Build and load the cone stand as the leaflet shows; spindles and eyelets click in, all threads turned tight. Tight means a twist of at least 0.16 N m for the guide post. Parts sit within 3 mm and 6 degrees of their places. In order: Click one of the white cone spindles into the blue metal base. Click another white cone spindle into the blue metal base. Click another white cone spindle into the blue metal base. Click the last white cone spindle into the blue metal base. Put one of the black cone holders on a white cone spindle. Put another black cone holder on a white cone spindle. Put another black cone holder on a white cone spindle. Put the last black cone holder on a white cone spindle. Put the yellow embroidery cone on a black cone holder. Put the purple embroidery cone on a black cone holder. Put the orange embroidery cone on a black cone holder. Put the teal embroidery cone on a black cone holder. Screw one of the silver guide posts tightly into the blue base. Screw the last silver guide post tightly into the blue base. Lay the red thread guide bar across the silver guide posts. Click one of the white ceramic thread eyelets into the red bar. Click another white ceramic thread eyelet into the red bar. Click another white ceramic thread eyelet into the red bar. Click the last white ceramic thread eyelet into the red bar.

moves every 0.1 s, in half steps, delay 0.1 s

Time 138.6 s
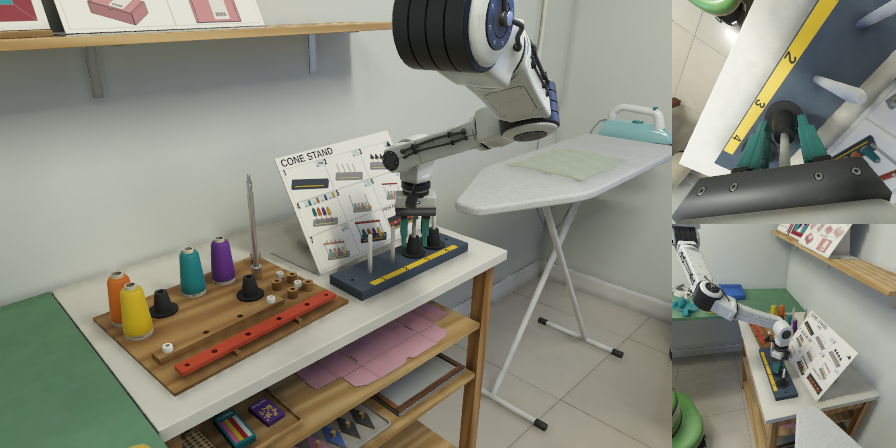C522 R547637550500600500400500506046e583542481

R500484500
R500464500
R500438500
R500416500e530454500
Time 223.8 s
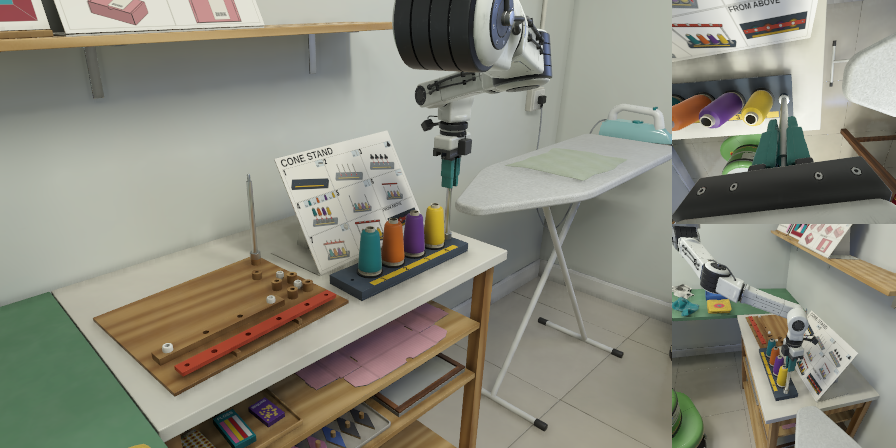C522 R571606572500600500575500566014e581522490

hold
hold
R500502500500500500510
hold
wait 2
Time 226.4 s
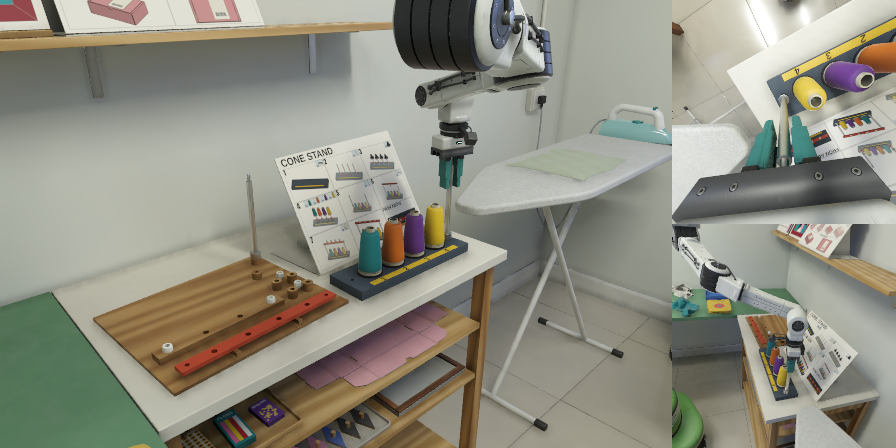C522 R571606572500600500415500448024e581522490

R500498500500388500500e500498500
R502498500500388500500
R500498500500388500500
R500500500500388500500e498498500
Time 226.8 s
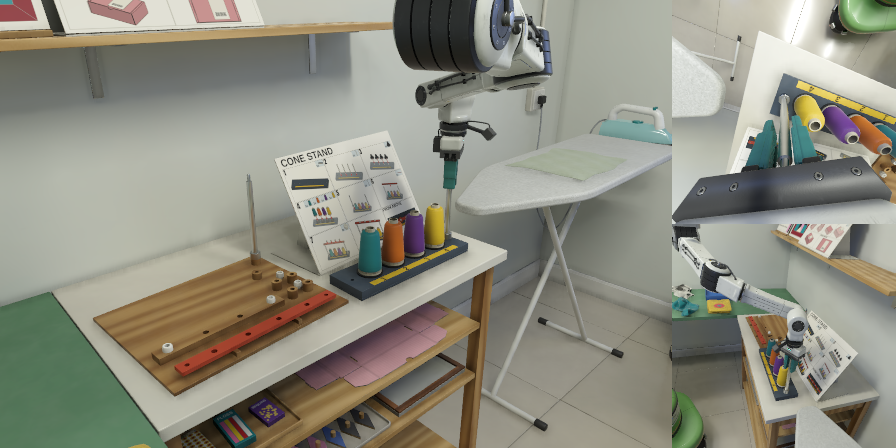C522 R571606572500600500488500401024e581522490

R500500500500388500500
R500500500502388500500
R500500500500388500500e500498498
R500500500500388500500
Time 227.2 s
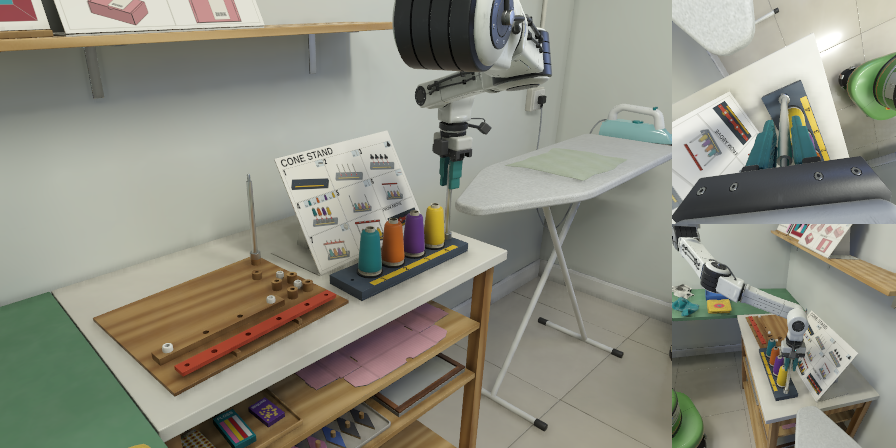C522 R571606572500600500555500416024e581522490

R500498500500388500500
R500500498500388500500e502496500
R500498498500396500500
R500498500500432500500
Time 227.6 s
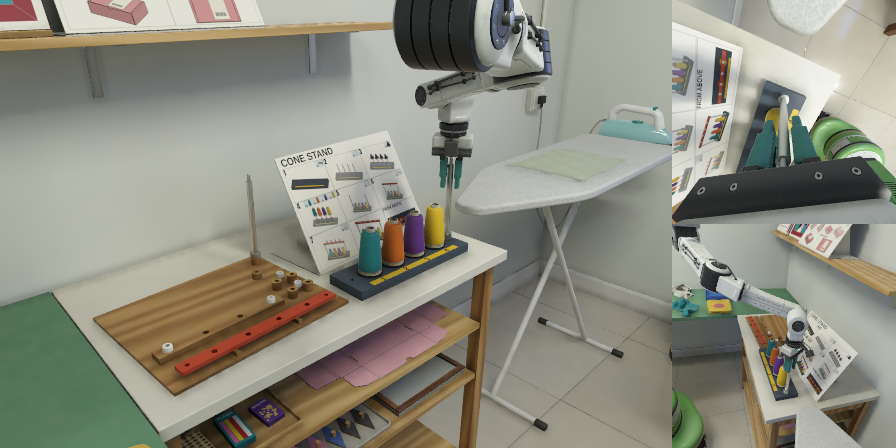C522 R572606572500600500598500480024e581522490

R500498500500472500500
R500500500
R500500500500500500477
R500500500
hold
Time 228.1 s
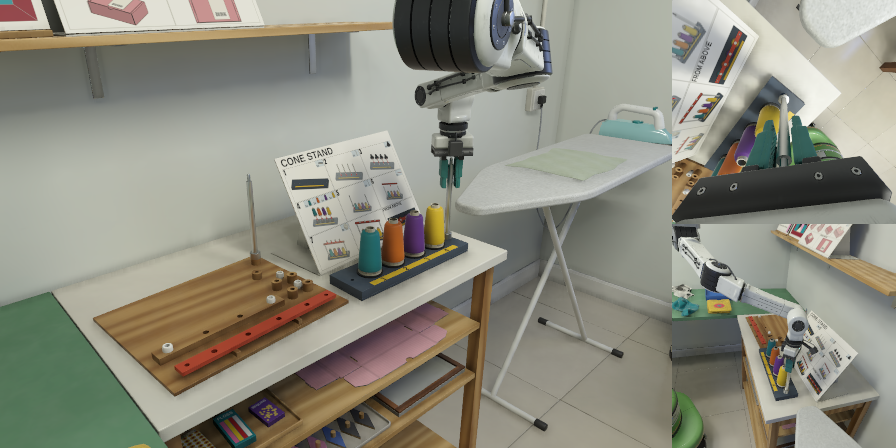C522 R572606572500600500600500501024e580522490

hold
hold
hold
R500500500500508500500
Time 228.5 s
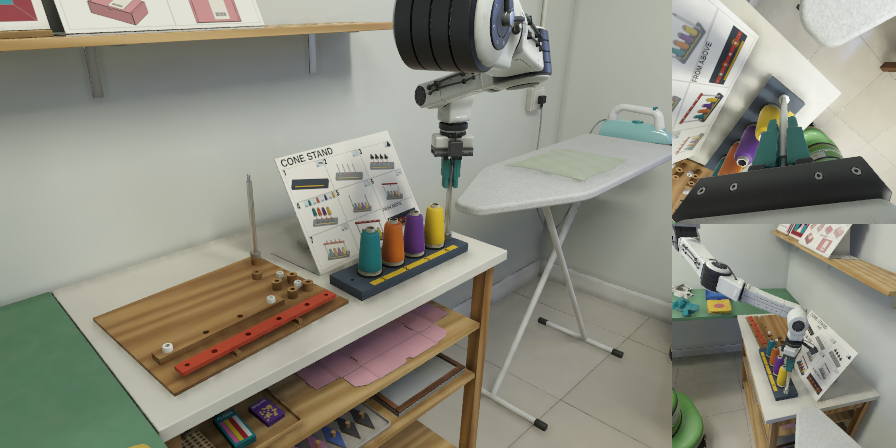C522 R571606572500600500600500501014e580522490

R500500500500544500500
R500500500500586500500e500496498
R500500500502608500500
R500500500500612500500
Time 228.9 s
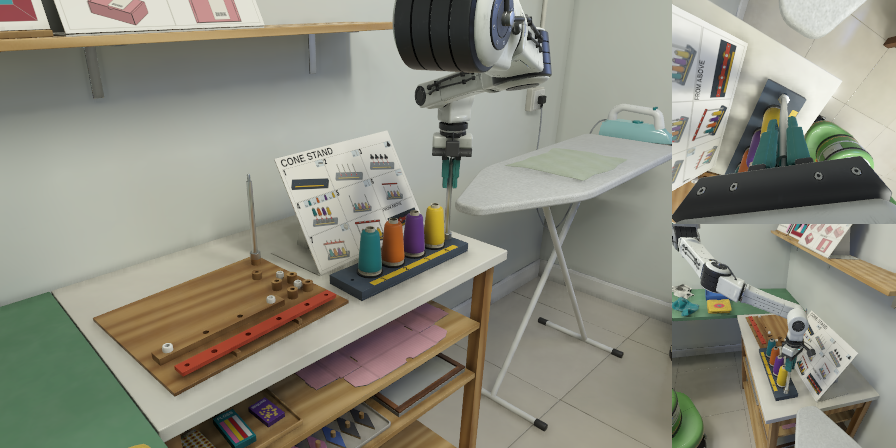C522 R571606572500600500592500462014e580522490

R500500500500612500500e500500500
R500500500500612500500
R500500500500612500500
R500500500500612500500e500498502
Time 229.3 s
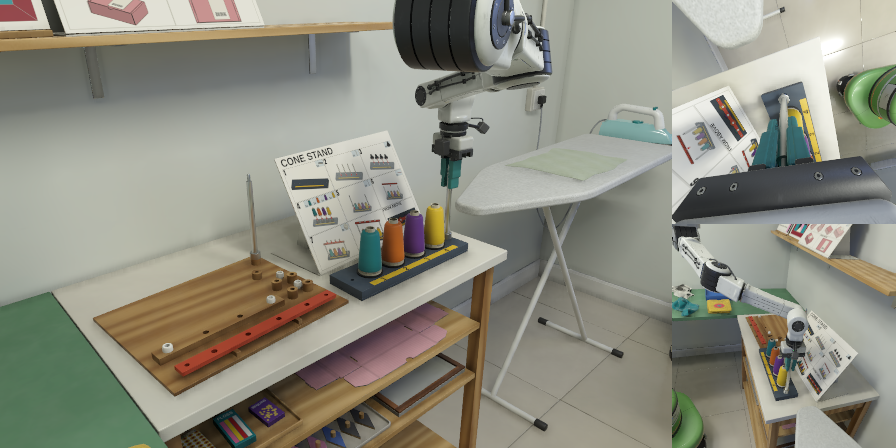C522 R571606572500600500537500407014e581522490

R500500500500612500500
R500500500500612498500
R500500500500612498500e498500502
R500500500500612500500
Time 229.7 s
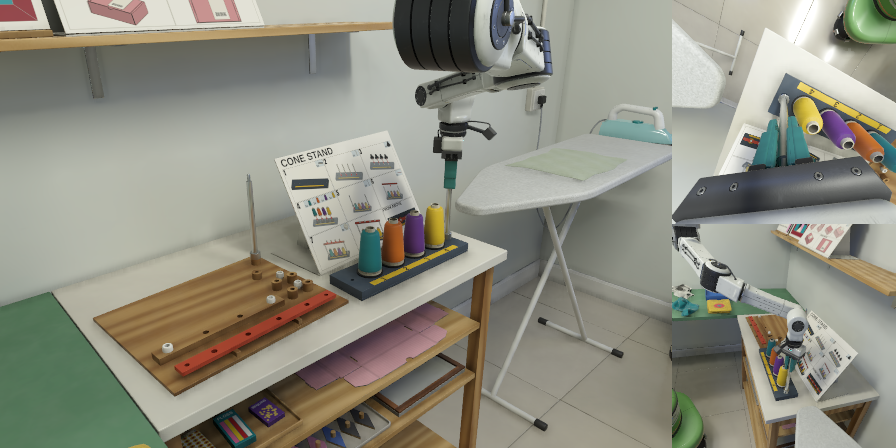C522 R571606572500600500469500405014e581522490

R500500500500612500500
R500500500500612500500e500500500
R500500500500612500500
R500500500500612500500
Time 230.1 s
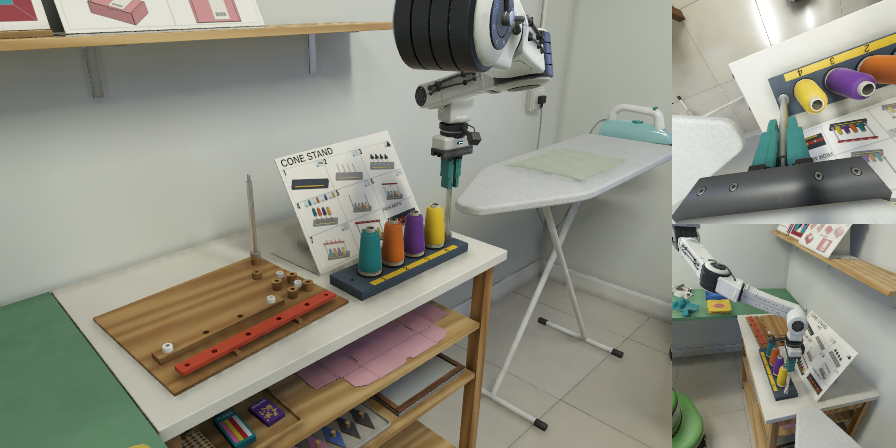C522 R571607572500600500406500465014e581522490

R500500500500614500500e498498504
R500500500500614500500
R500500500500612500500
R500500500500612500500e498502502
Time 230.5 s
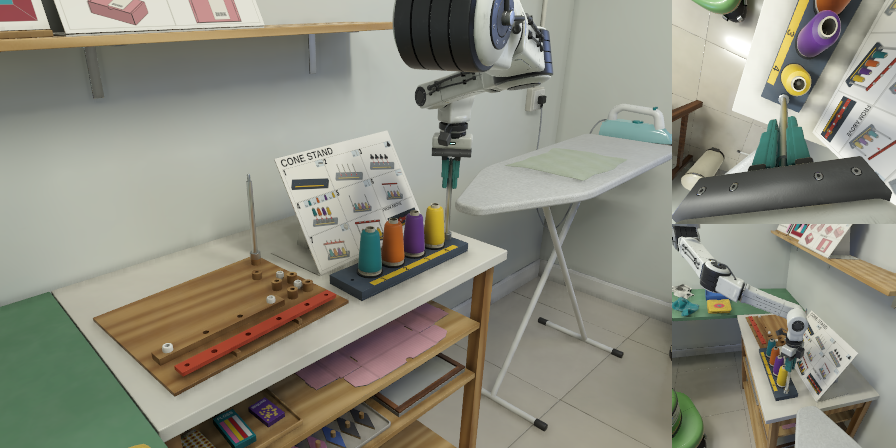C522 R571607572500600500410500543014e581522490

R500500500500612500500
R500500500500612500500
R500500500500612500500e498500502
R500500500500612500500
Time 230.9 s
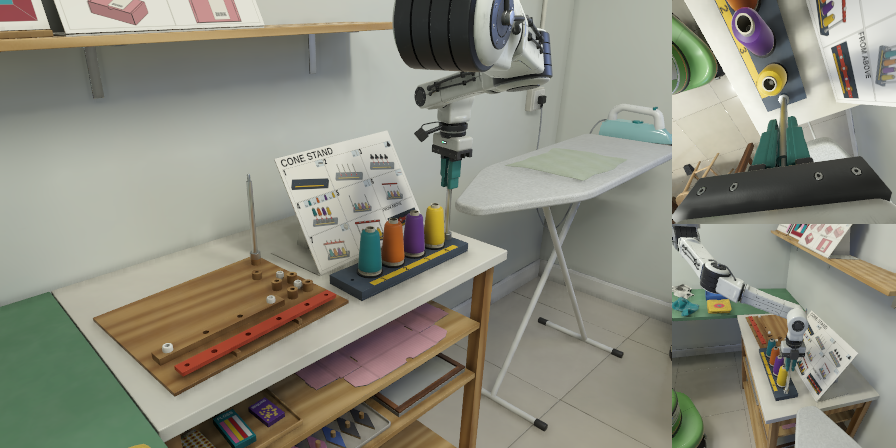C522 R571607572500600500459500591014e581523490

R500500500500612500500
R500500500500612500500e498500502
R500500500500612500500
R500500500500606500500
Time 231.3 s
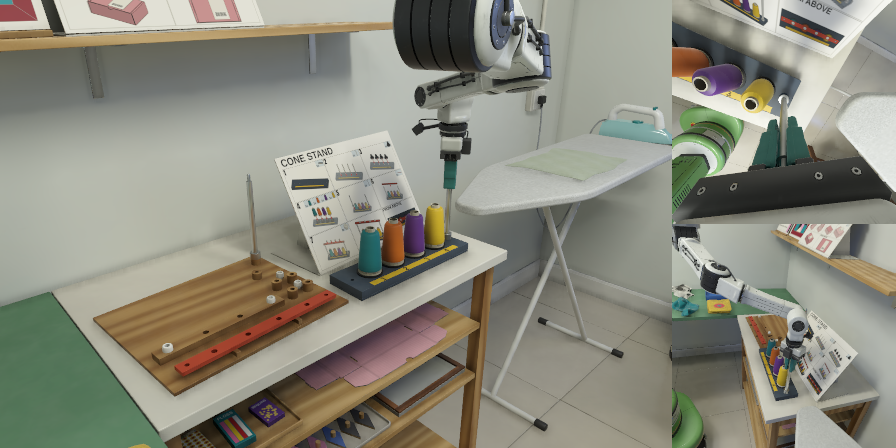C522 R571607572500600500536500593014e580523490

R500500500500568500500
R500500500500528500500
hold
hold
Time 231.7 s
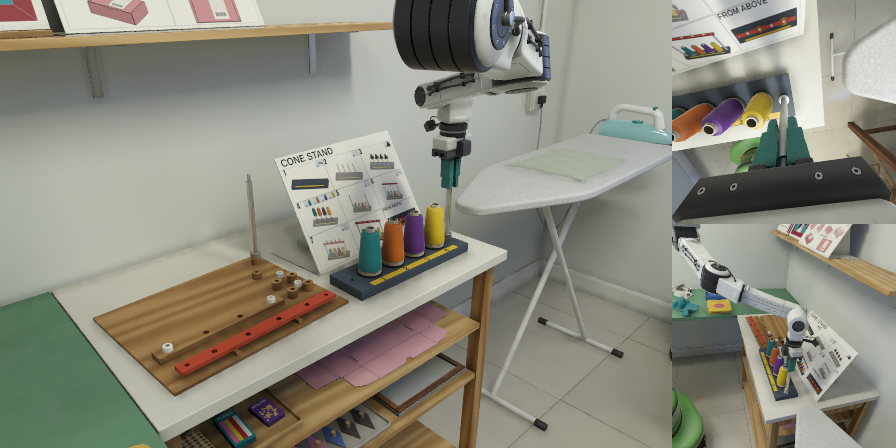C522 R571607572500600500577500564014e580523490

R500500500500500500510
hold
hold
hold
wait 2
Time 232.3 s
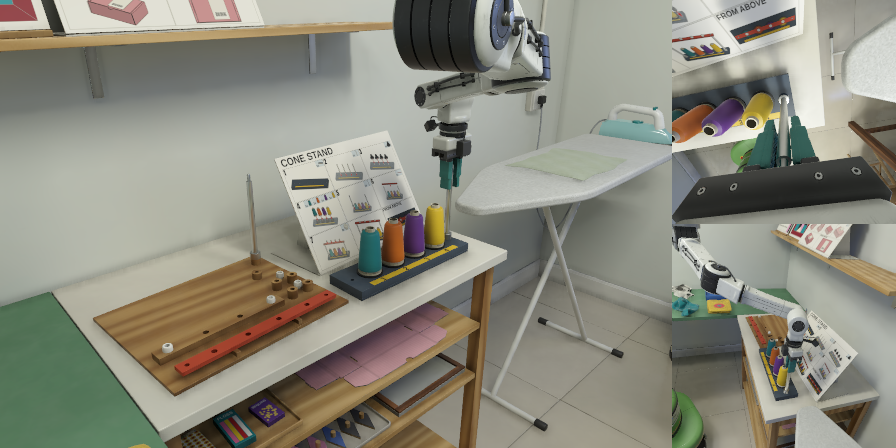C522 R571607572500600500577500564024e580524490

R500498500500492500500
R500498500500456500500e500492500
R500498500500414500500
R500500500500392500500
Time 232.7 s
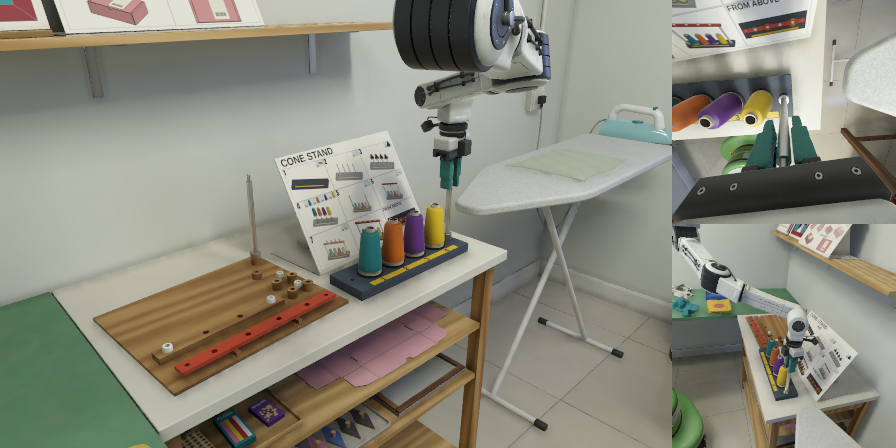C522 R571606572500600500555500584024e580523490

R500500498500388502500e502498500
R502500498500388502500
R502498500500388500500
R500500500500388500500e500496500
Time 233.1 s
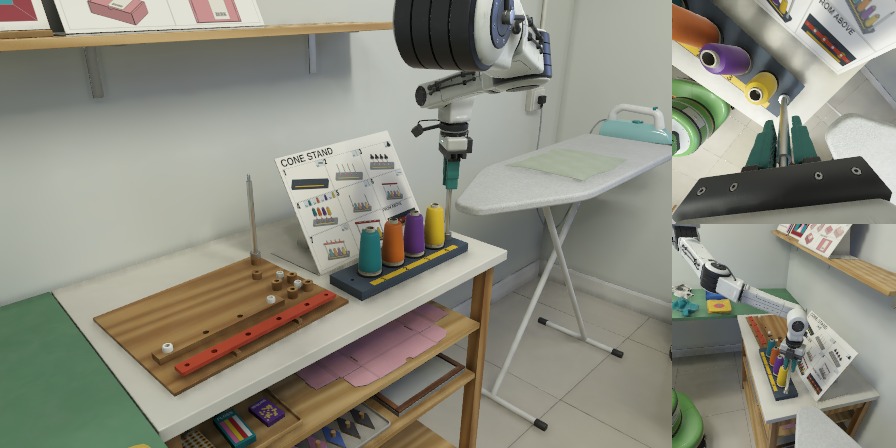C522 R572607572500600500488500599024e581523490

R500498500500388500500
R500498500500388500500
R498500500500388500500e500498500
R500500500500388500500
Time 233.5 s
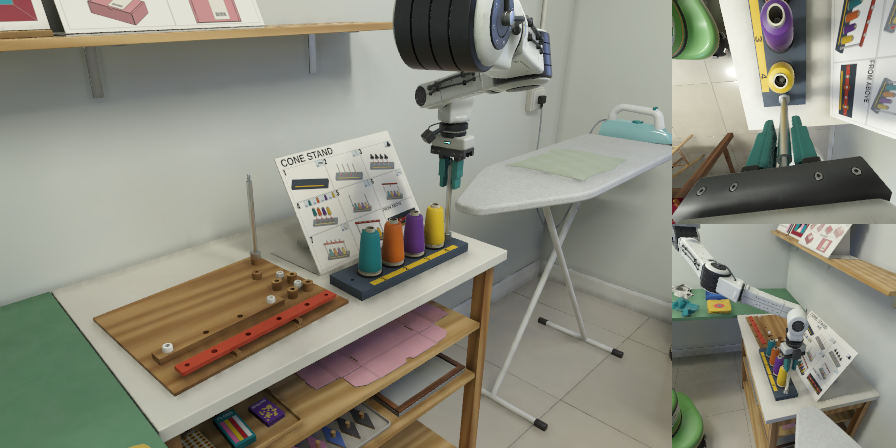C522 R571607572500600500415500552024e581522490

R500500500500388500500
R500500500500388500500e498496502
R500500500500388500500
R500498500500388500500
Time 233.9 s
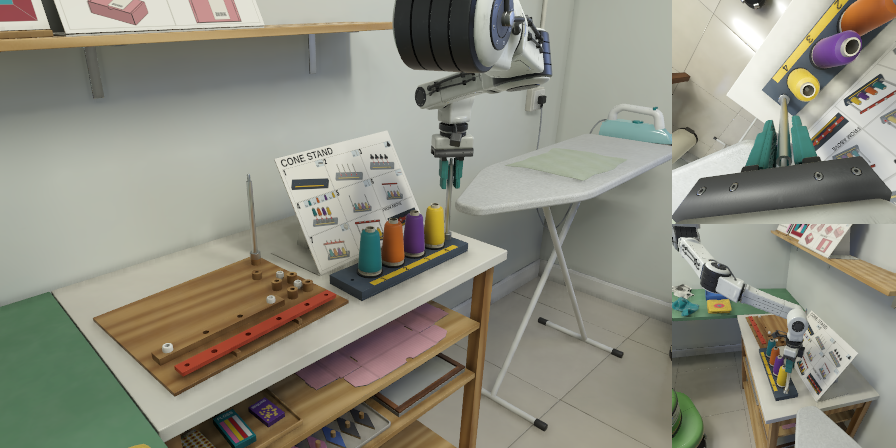C522 R571607572500600500401500485024e581522490

R500498498500388500500e502498500
R500498500500388500500
R500500500500388500500
R500500500500388500500e500498500
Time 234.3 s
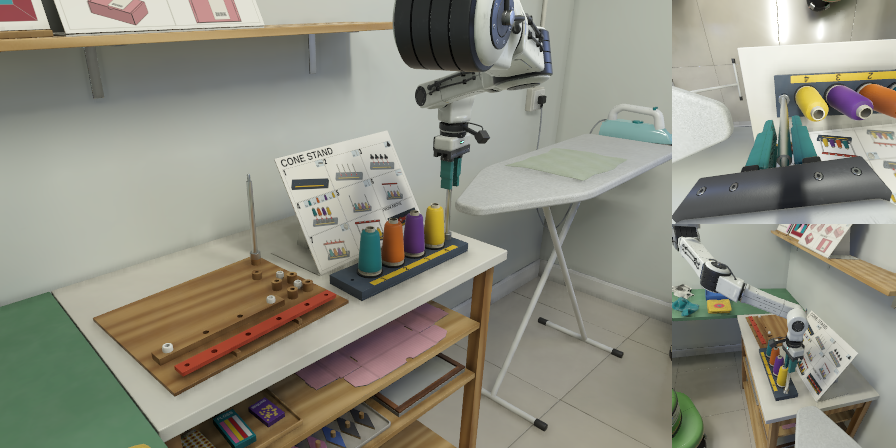C522 R571607572500600500450500413024e581522490

R500500500500388500500
R500498500500388500500
R500500500500388500500e500498498
R502500500500388500500
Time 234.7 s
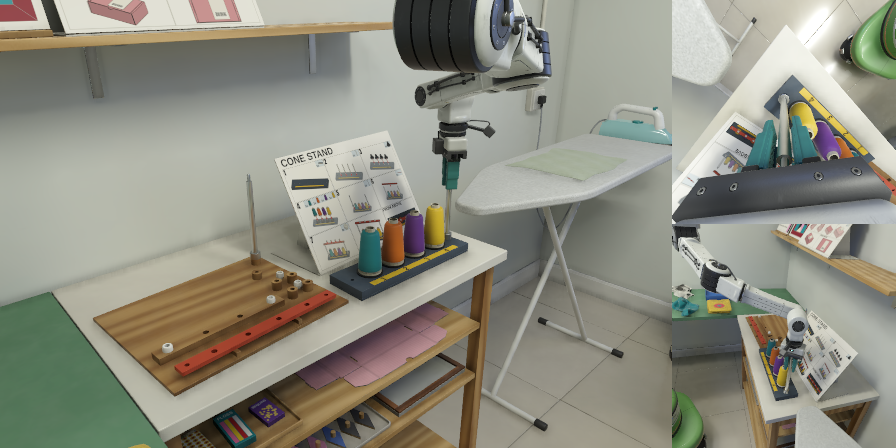C522 R571607572500600500517500402024e580522490

R500498500500388500500
R500498500500388500500e500496500
R500500500500388500500
R500500500500386500500
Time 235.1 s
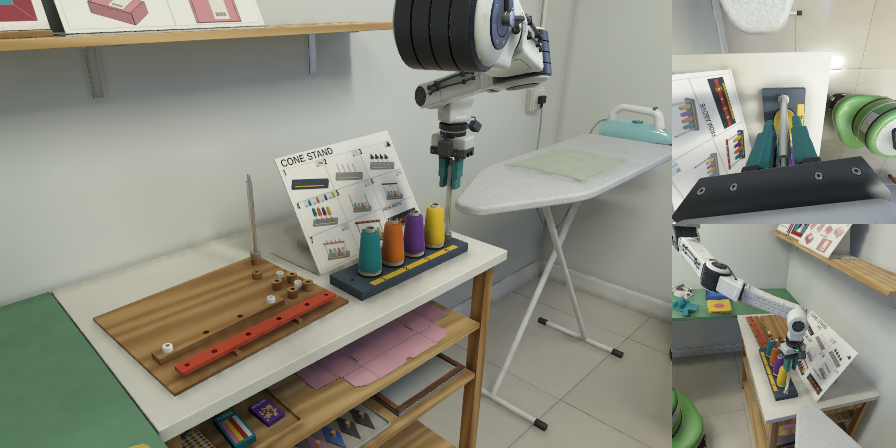C522 R572607572500600500583500444024e580522490

R500500500500394500500e500498500
R502498500500432500500
hold
hold
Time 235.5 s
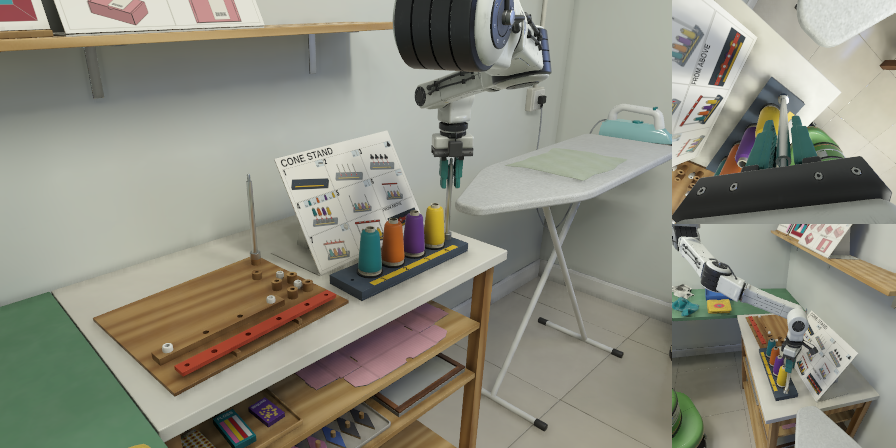C522 R572607572500600500600500501024e580521490

R500500498500500500476
hold
hold
hold
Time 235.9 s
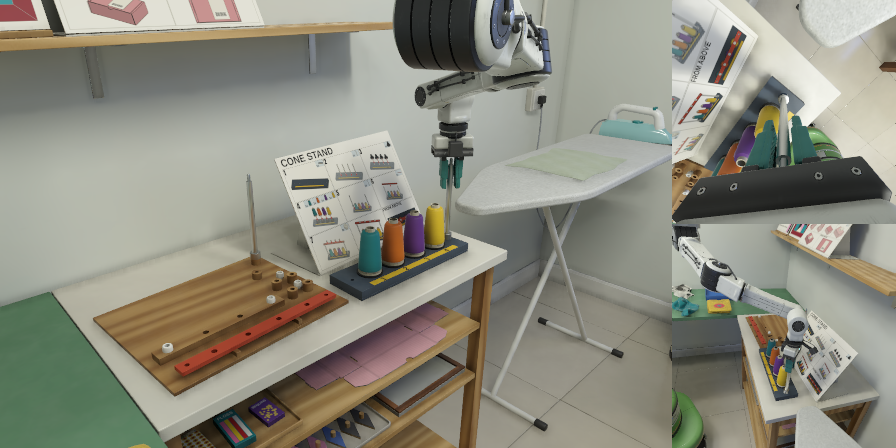C522 R572607572500600500600500501018e580521490

hold
hold
R500500500500508500500
R500500500500544500500
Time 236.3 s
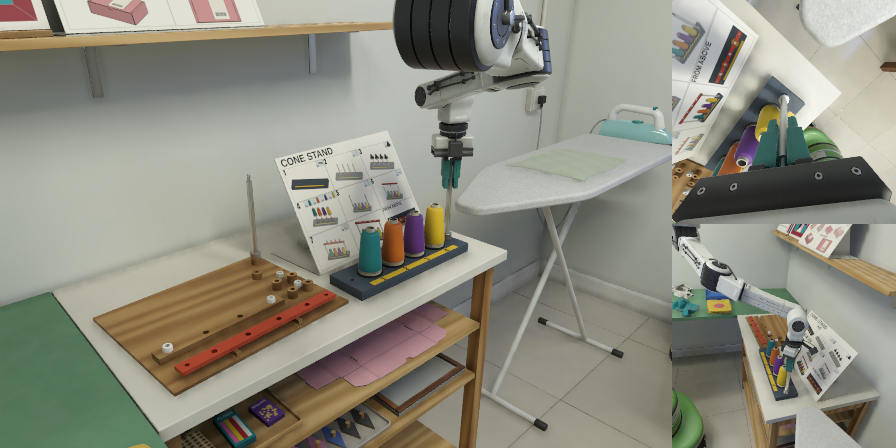C522 R571607572500600500600500499014e580522490

R500500500500584500500
R500500500500608500500e500498500
R500500500500612500500
R500500500500612500500
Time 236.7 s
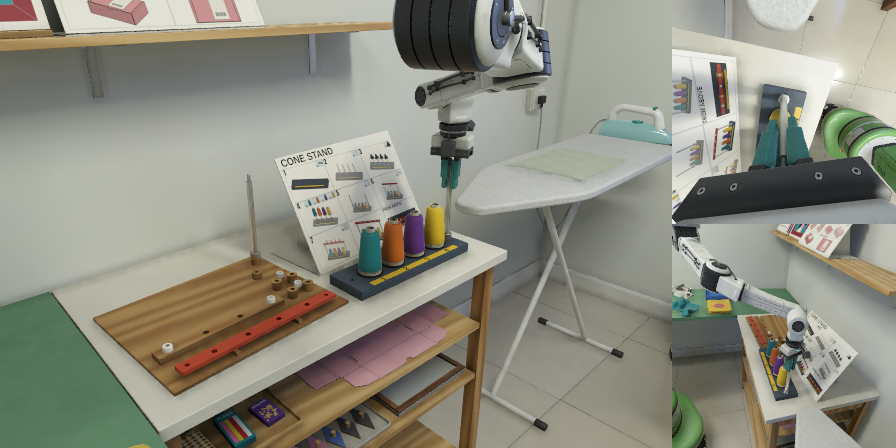C522 R571607572500600500577500437013e580522490

R500500500500612500500e500498500
R500500500500612500500
R500500500500612500500
R500500500500612500500e500500502
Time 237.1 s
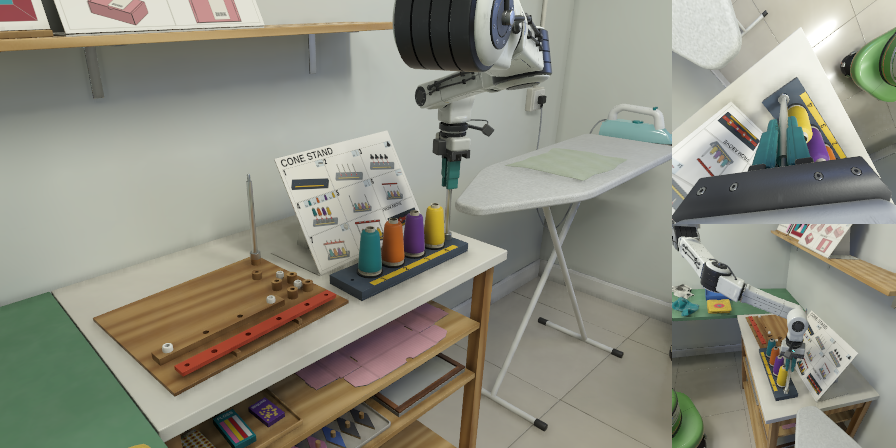C522 R571607572500600500509500400013e581522490

R502500500500612500500
R502500500500612498500
R500500500500614498500e498500502
R500500500500614500500
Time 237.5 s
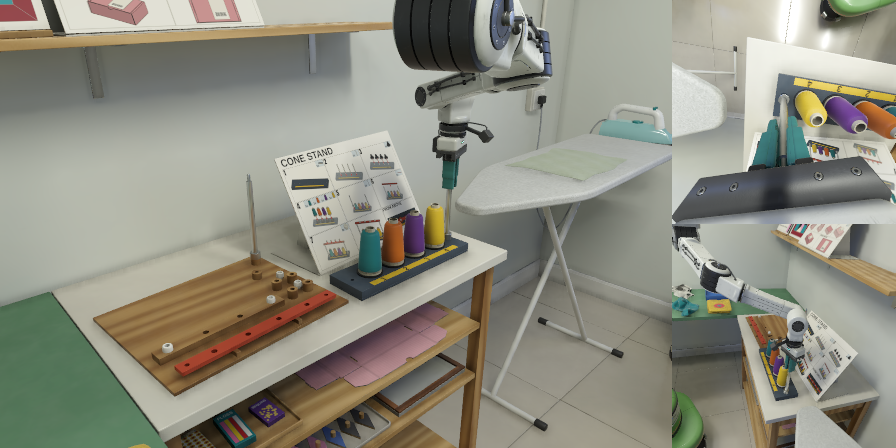C522 R571607572500600500434500425013e581522490

R500500500500612500500
R500500500500612500500e500500500
R500500500500612500500
R500500500500612500500
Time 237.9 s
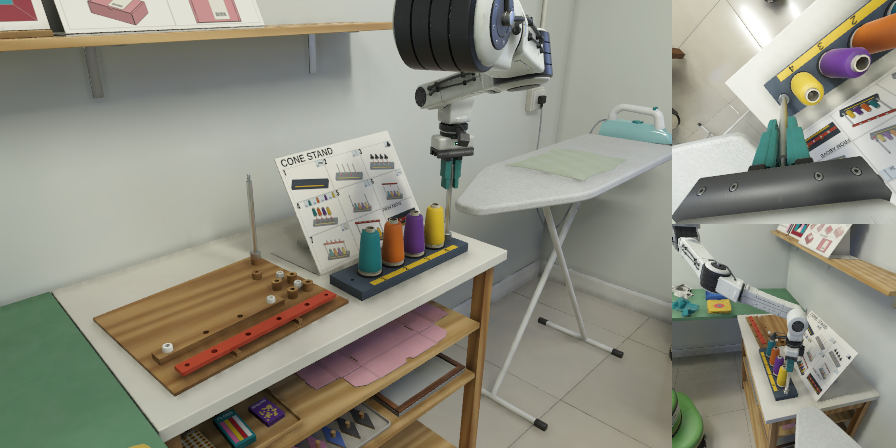C522 R571607572500600500400500495013e581522490

R500500500500612500500e498498502
R500500500500612500500
R500500500500612500500
R500500500500612500500e500500500
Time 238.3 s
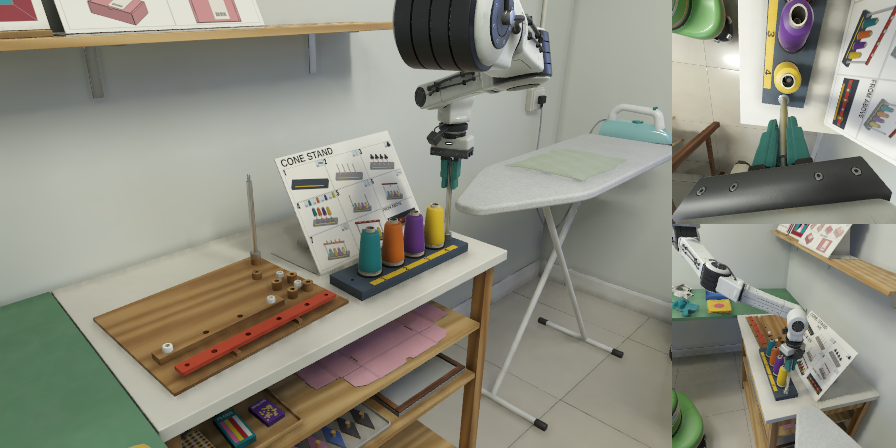C522 R571607572500600500420500560013e581522490

R500500500500612500500
R500500500500612500500
R500500500500612500500e498500500
R500500500500614500500
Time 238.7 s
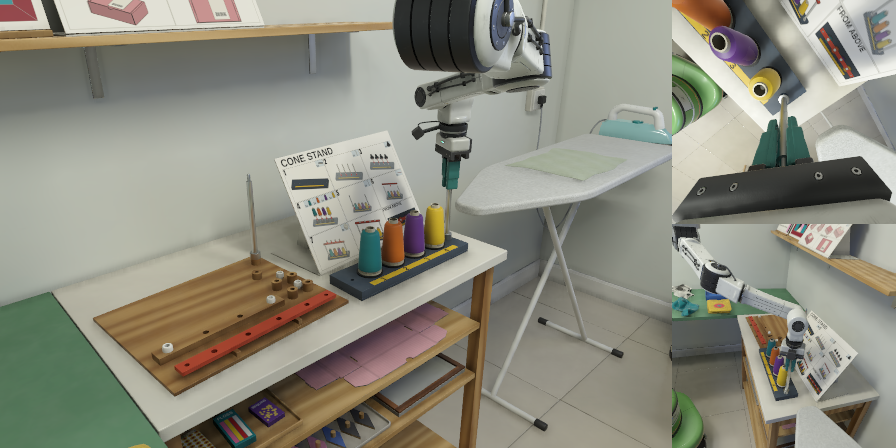C522 R571607572500600500487500599013e581523490

R500500500500614500500
R500500500500612500500e500500498
R500500500500604500500
R500500500500568500500
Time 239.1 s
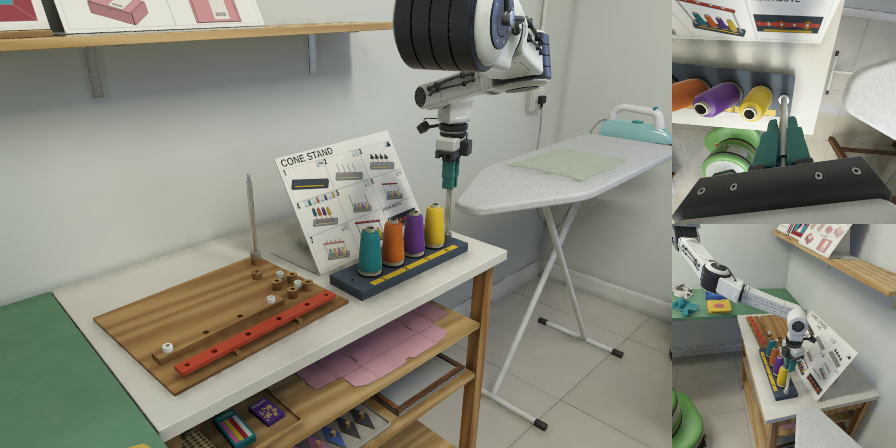C522 R571607572500600500569500573013e580523490

hold
hold
hold
R500500500500500500510
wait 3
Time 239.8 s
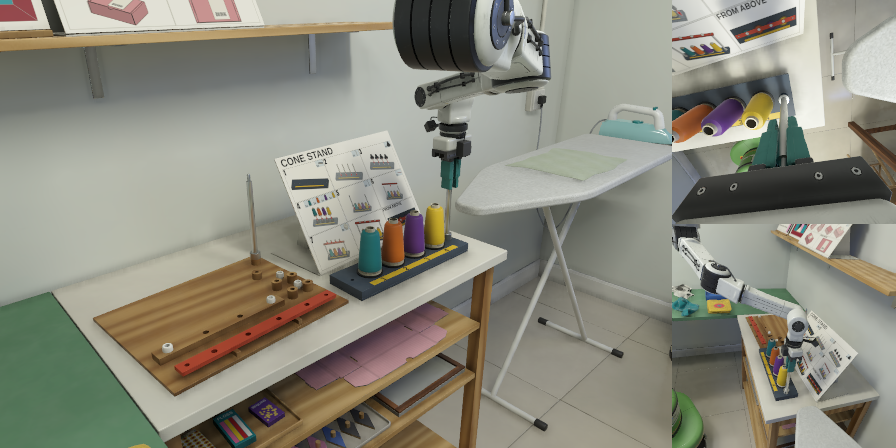C522 R571607572500600500577500564014e580523490

hold
hold
R500498500500476500500
R500498500500434500500e500494502
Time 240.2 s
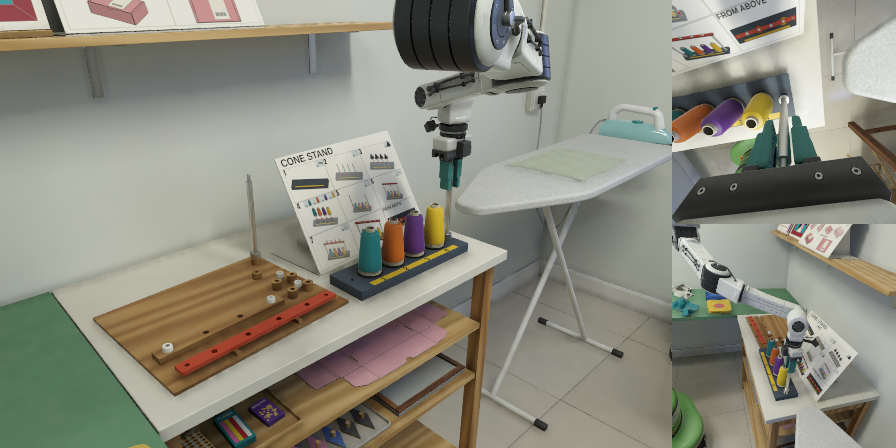C522 R571607572500600500573500568024e580523490

R500500500500402500500
R500500500500390500500
R500500498500388502500e502498500
R500498500500388500500
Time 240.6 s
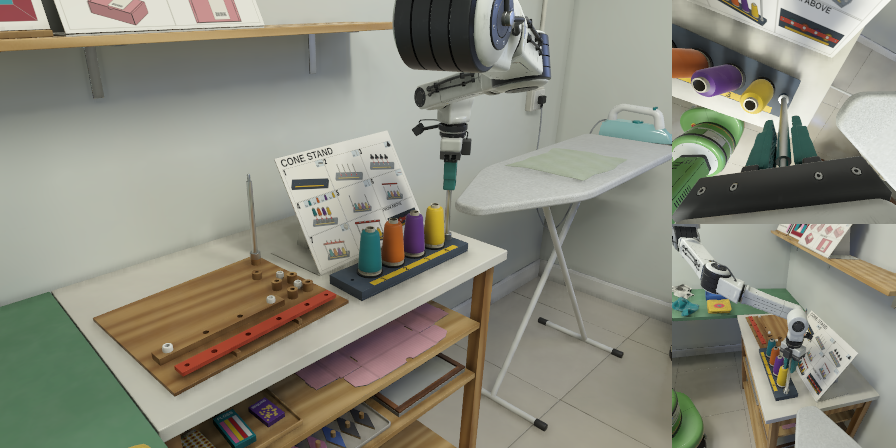C522 R571607572500600500508500600024e580523490

R500498500500388500500
R500500500500388500500e498498504
R502500500500388500500
R500498500500388500500
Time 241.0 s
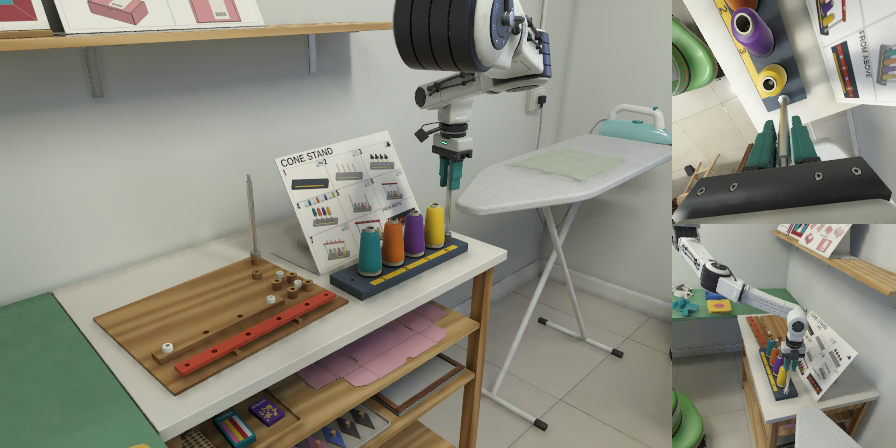C522 R572607572500600500434500575024e580522490

R498500498500388500500e502498500
R500500500500388500500
R502498500500388500500
R500498500500388500500e500498500
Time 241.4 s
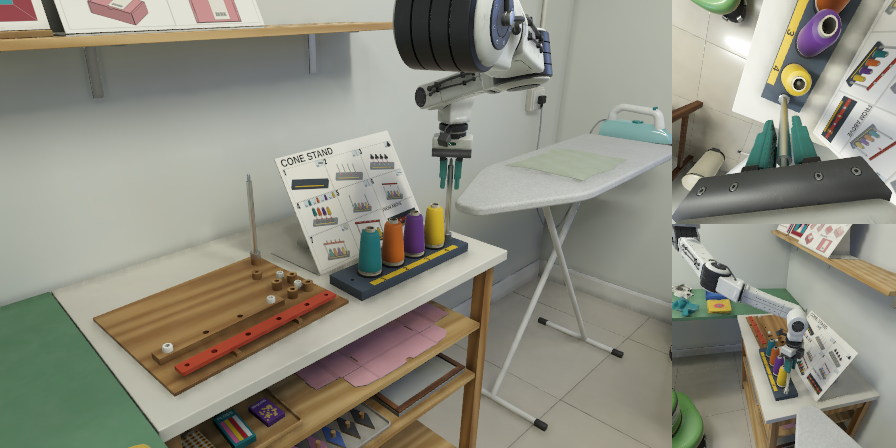C522 R572607572500600500401500515024e581522490

R500500498500388500500
R500500500500388500500
R500500500500388500500e498496502
R500500500500388500500
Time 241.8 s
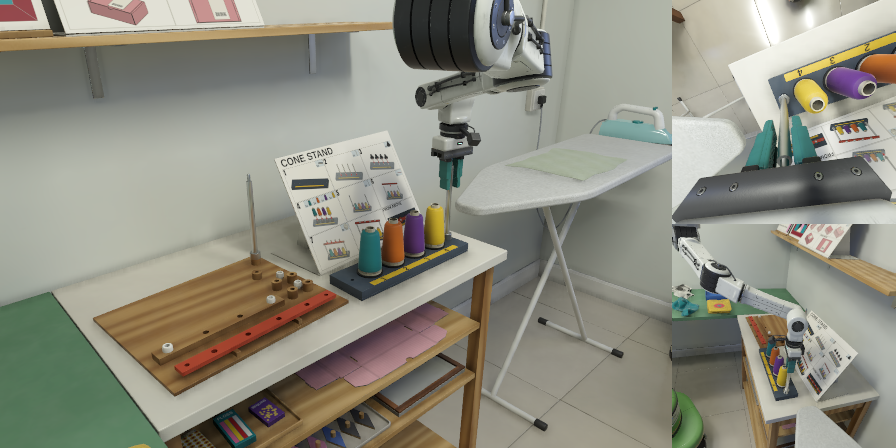C522 R571607572500600500426500432024e581522490

R500498500500388500500
R500498500500388500500e500498500
R500500500500386500500
R500500500500386498500
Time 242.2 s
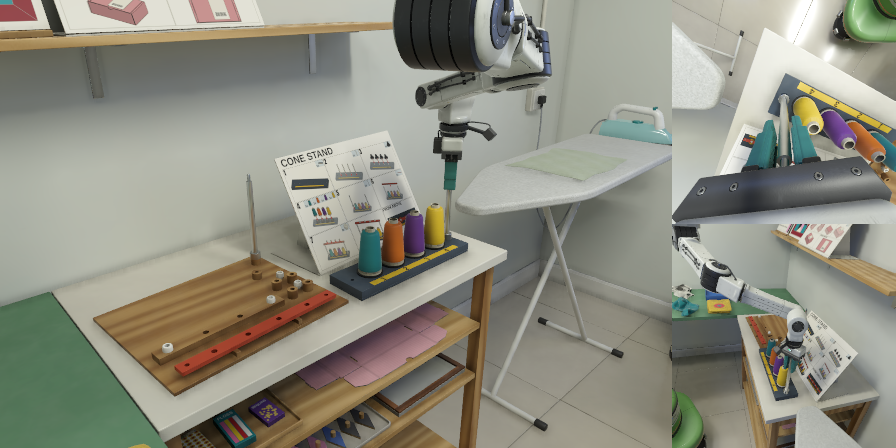C522 R571607572500600500498500400024e580522490

R500498500500388500500e500498498
R500498500500388500500
R500500500500388500500e500496498
R500500500500388500500
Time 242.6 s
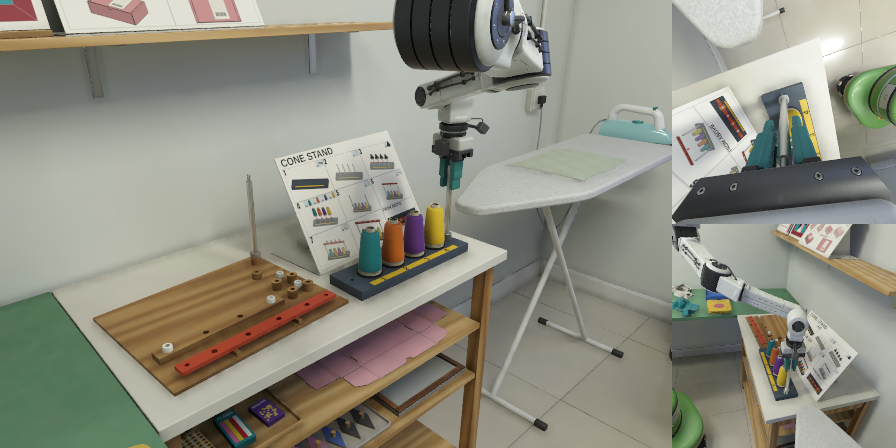C522 R571607572500600500570500429024e580522490

R500498500500388500500
R500500500500388500500e500496500
R500500498500412500500
R500498500500454500500
